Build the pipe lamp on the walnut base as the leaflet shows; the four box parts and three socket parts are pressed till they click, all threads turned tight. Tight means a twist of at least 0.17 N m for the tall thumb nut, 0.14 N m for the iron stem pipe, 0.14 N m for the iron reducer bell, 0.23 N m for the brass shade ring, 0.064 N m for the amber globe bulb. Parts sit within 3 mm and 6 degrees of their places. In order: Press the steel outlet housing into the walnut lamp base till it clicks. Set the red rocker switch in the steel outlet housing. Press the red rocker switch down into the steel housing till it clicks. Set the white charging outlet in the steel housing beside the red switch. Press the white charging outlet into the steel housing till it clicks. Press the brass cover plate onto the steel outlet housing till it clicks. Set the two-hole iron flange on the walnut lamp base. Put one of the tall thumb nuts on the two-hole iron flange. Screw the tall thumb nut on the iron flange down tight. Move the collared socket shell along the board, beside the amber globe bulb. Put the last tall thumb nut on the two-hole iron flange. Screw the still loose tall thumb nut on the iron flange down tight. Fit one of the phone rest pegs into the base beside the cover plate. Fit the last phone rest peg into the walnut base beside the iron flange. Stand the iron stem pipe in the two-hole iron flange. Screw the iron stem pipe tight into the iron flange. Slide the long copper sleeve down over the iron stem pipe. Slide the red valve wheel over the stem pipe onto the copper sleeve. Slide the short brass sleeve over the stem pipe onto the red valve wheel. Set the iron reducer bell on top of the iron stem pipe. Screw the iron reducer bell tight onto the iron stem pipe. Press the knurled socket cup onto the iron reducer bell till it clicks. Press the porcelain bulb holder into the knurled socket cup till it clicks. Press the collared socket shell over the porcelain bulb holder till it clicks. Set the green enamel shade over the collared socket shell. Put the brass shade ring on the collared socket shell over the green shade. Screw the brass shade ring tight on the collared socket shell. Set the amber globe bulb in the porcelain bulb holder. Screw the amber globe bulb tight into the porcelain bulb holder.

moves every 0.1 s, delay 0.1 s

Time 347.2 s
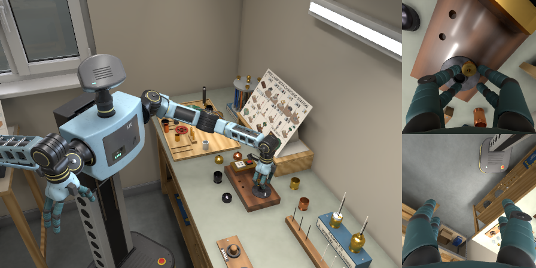C536 R409687411500600500550500586112t519434631i519566631m481566631r481434631e340653438 L573774530500600500543500590028t519523631i519478631m481478631r481522631e508720572

L500499512500429500500
L498499510500439500500
L498499508500453500500e496507501
L498499505500471500500
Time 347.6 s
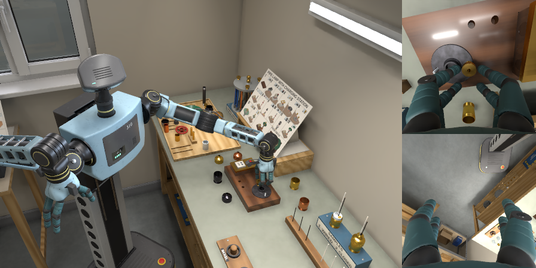C536 R409687411500600500550500586112t519434631i519566631m481566631r481434631e340653438 L573774533500600500469500595028t519523631i519478631m481478631r481522631e508722574

L498500503
hold
hold
hold
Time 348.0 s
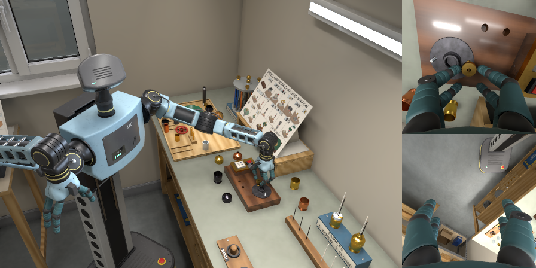C536 R409687411500600500550500586112t519434631i519566631m481566631r481434631e340653438 L573774534500600500452500588028t519523631i519478631m481478631r481522631e507723573

L499499500500506500500t500495500i500505500m500504500r500495500
L500499499500513500500
L501499496500527500500t500495500i500505500m500504500
L501500494500540500500t500499500i500500499m500504500r500495500
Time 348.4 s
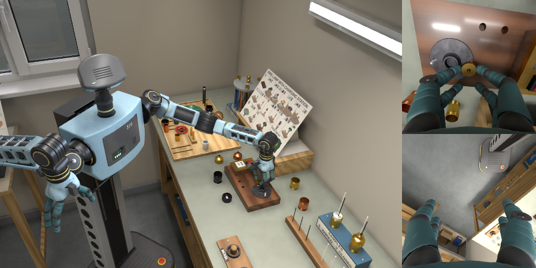C536 R409687411500600500550500586112t519434631i519566631m481566631r481434631e340653438 L573774534500600500459500591023t519519631i519480632m481481631r481519631e507722573

L500500492500554500500t500496499i500506498m500503499r500497499
L499500491500563500500t500490496i500514495m500511496r500489496
L497499490499569500500t500485494i500522491m500518492r500482492
L495499490499571500500t500484493i500523490m500518491r500481491
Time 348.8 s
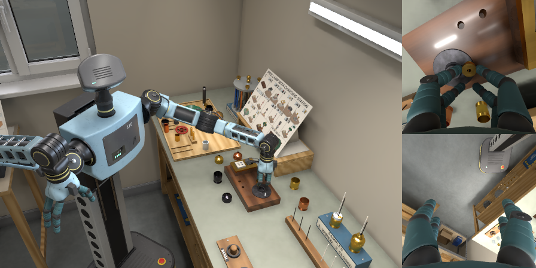C536 R409687411500600500550500586112t519434631i519566631m481566631r481434631e340653438 L573774531500600500529500596019t519517631i519482631m481491628r481509628e508720571

L492499491500572500500t500484494i500524490m500513494
L491499492500572500500r500490495
L489499494500572500500
L488499497500572500500
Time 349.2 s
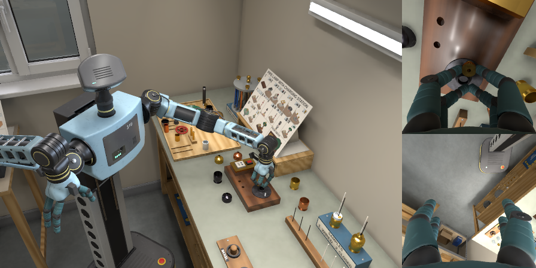C536 R409687411500600500550500586112t519434631i519566631m481566631r481434631e340653438 L571775528500600500585500553018t519517631i519482631m481494627r481506627e508719572

L487499499500572500500
L487499501500572500500
L488499503500572500500
L489499506500572500500
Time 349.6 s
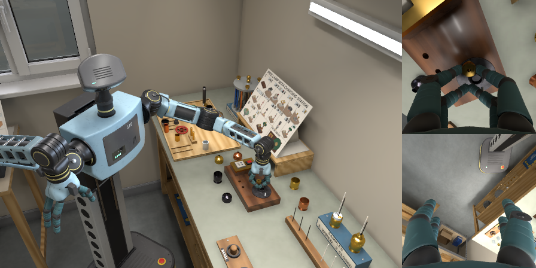C536 R409687411500600500550500586112t519434631i519566631m481566631r481434631e340653438 L567775528501600500593499464018t519517631i519482631m481494627r481506627e508719577

L490499508500572500500e499500513
L492499509500570501500
L494499509500560500500
L496499508500547500500
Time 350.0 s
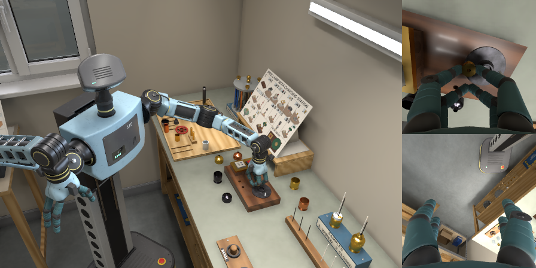C536 R409687411500600500550500586112t519434631i519566631m481566631r481434631e340652438 L565775530500600500540500408018t519517631i519482631m481494627r481506627e508719582

L497499505500529500500
hold
hold
hold
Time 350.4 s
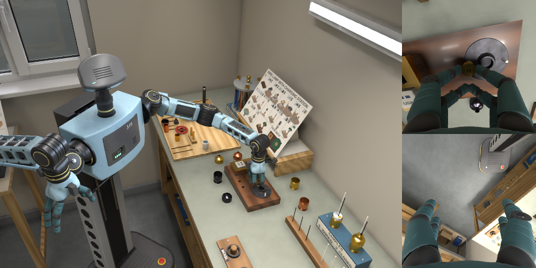C536 R409687411500600500550500586112t519434631i519566631m481566631r481434631e340652438 L564775531500600500515500401018t519517631i519482631m481494627r481506627e508718584

hold
L499499500500496500500t500488496i500518493m500507497r500493497
L499499499500491500500t500496499i500506498m500502499r500497499
L500499497500478500500t500501500i500499500m500499500r500501500
L501499495500465500500t500503500i500497500m500497500r500503500
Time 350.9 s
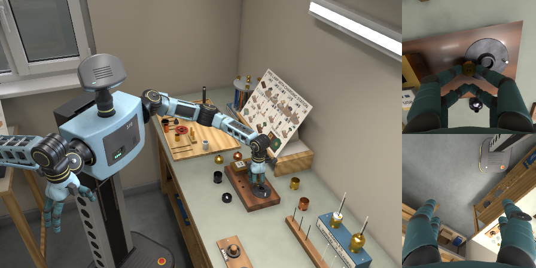C536 R409687411500600500550500586112t519434631i519566631m481566631r481434631e340652438 L564774531500600500521500402020t519518631i519482631m481494627r481506627e508718583

L503499494500449500500t500504500i500496500m500496500r500505500
L505499493500439500500
L507499493500432500500t500502500
L508500495500430499500m500493502r500507502
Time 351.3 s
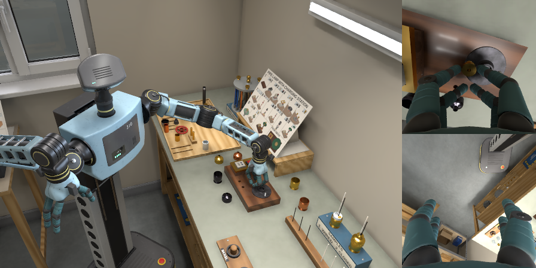C536 R409687411500600500550500586112t519434631i519566631m481566631r481434631e340652438 L565774529500600500571500429028t519522631i519478631m481490627r481511627e508719579

L509499496500429499500m500491503r500508503
L510499499500429499500m500491503r500509503
L510499501500429500500m500493502r500507502
L510499503500429500500
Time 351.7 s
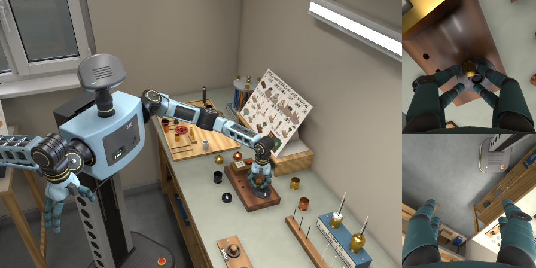C536 R409687411500600500550500586112t519434631i519566631m481566631r481434631e340652438 L568774527500600500600500492029t519522631i519477631m481483629r481517630e508719575

L509500505500429500500m500497501r500503501
L508500507500428499500e499504492
L506500509500428499500
L505500511500429500500
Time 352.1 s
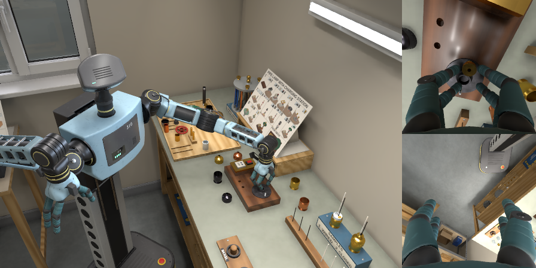C536 R409687411500600500550500586112t519434631i519566631m481566631r481434631e340653438 L572774529500600500566500575029t519522631i519477631m481478631r481522631e508720572

L503499512500429500500
L501499512500431500500
L499499510500440500500
L498500508500453500500
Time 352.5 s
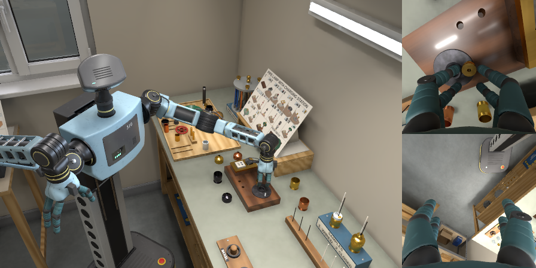C536 R409687411500600500550500586112t519434631i519566631m481566631r481434631e340653438 L573774532500600500492500600029t519522631i519477631m481478631r481522631e508721573

L498499505500471500500
hold
hold
hold
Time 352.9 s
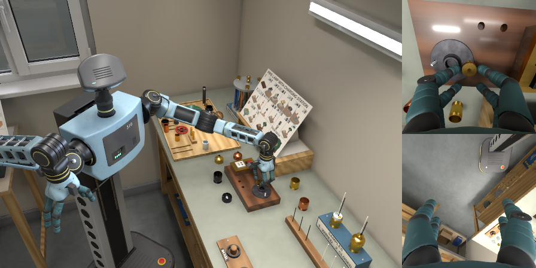C536 R409687411500600500550500586112t519434631i519566631m481566631r481434631e340653438 L573774534500600500460500592029t519522631i519477631m481478631r481522631e507722574

L499500501
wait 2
L499499501500501500500t499495500i500506500m500505500r500495500
L499499500500506500500
L500499499500512500500t500495500r500495500
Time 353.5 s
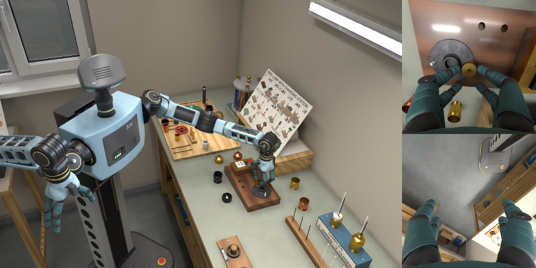C536 R409687411500600500550500586112t519434631i519566631m481566631r481434631e340653438 L573774534500600500460500592024t519520631i519479631m481480631r481520631e507722574

L501500497500524500500t501500500i500501500m500505500r500495500
L501500495500534500500t500494498i500509497m500507498r500493498
L500499494500541499500t500489496i500518493m500515494r500485494
L499499493500544499500t499485493i500524489m500519490r500481490
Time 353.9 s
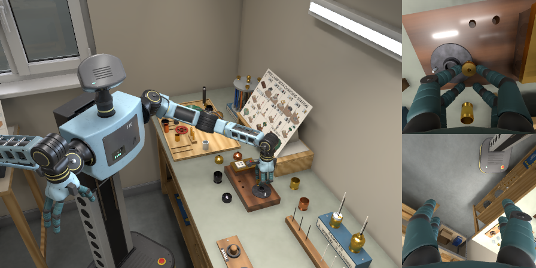C536 R409687411500600500550500586112t519434631i519566631m481566631r481434631e340653438 L574775533500600500487500599020t519518631i519481631m481487630r481514630e508721572

L498499493500544500500t500485494m500515492r500485492
L497499493500544500500t500484494i500524490m500511495r500489495
L496499494500544500500
L495499494500544500500
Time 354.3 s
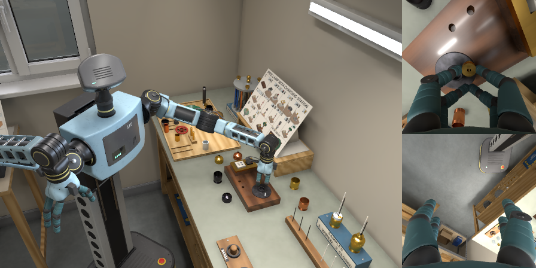C536 R409687411500600500550500586112t519434631i519566631m481566631r481434631e340653438 L573775530500600500543500591018t519517630i519483631m481494627r481506627e508719572

L495499495500544500500
L494499495500544500500
L493499496500544500500
L493499497500544500500e499502502
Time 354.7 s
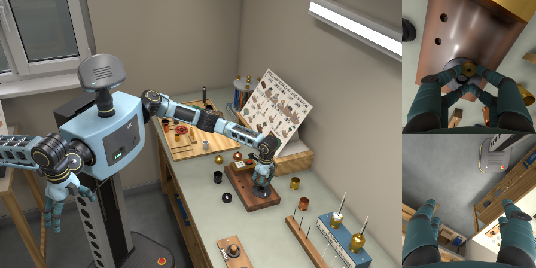C536 R409687411500600500550500586112t519434631i519566631m481566631r481434631e340653438 L572775528501600500581500558018t519517631i519483631m481494627r481506627e509719572

L492499497500544500500
L492499498500544500500
L491499499500544500500
L491499500500544500500
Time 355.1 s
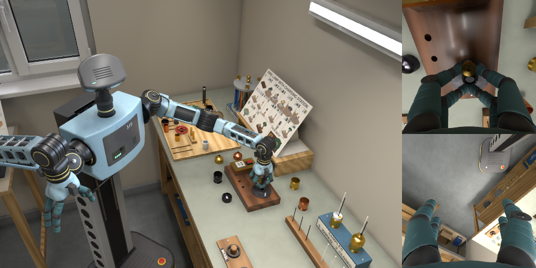C536 R409687411500600500550500586112t519434631i519566631m481566631r481434631e340653438 L569775527501600500599499512018t519517631i519482631m481494627r481506627e508720574

L491499501500544500500
L491499502500544500500
L492499503500544500500
L492499504500544500500
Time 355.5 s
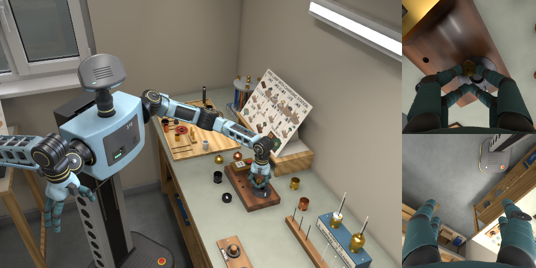C536 R409687411500600500550500586112t519434631i519566631m481566631r481434631e340653438 L567775528501600500592499462018t519517631i519483631m481494627r481506627e508719578

L492499505500544500500i501524489
L493499506500544500500
L494499506500542500500
L495499506500536500500
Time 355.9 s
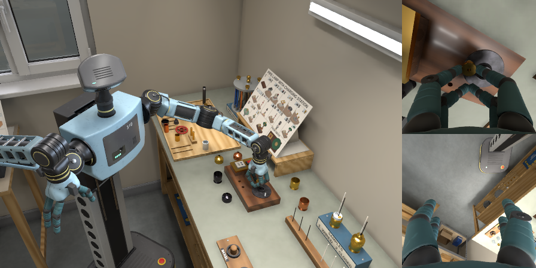C536 R409687411500600500550500586112t519434631i519566631m481566631r481434631e340653438 L565775529501600500563499422018t519517631i519483631m481494627r481506627e508719581

L496499505500531500500
L497499505500527500500
L497499505500526500500
L498499505500525500500i501524489
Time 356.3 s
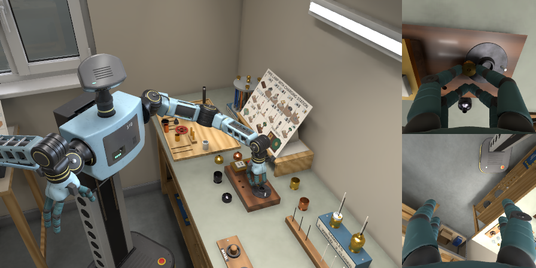C536 R409687411500600500550500586112t519434631i519566631m481566631r481434631e340653438 L564775530500600500536499407018t519517631i519483631m481494627r481506627e508718583

L498499504500522500500i501524489
L498499503500515500500i502524489
Li502524489
Li502524489
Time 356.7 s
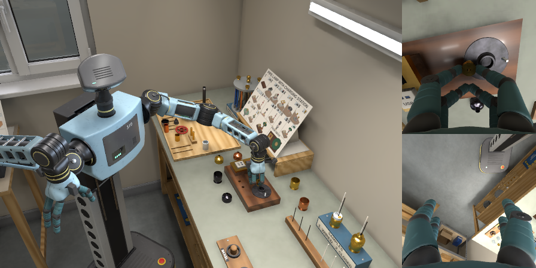C536 R409687411500600500550500586112t519434631i519566631m481566631r481434631e340653438 L564775531500600500513500401018t519517631i519483631m481494627r481506627e508718584

Li502524489
Li502524489
Lt499483494i502526488m500512494r500488494
L499499502500506500500t499480492i502530485m500516491r500484491
L499499503500513500500i502530484r500484490
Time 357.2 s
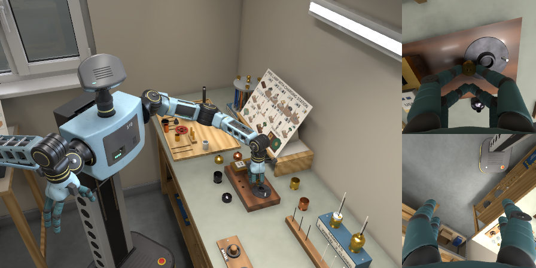C536 R409687411500600500550500586112t519434631i519566631m481566631r481434631e340653438 L564775531500600500513500401018t519517631i519483631m481495627r481506627e508718584

L499499504500520500500t499481492i502530485r500484491
L499499505500522500500i502529485m500515491r500485491
L499499505500523500500t499482492i502529485m500514492r500486492
L499499505500523500500i502529485
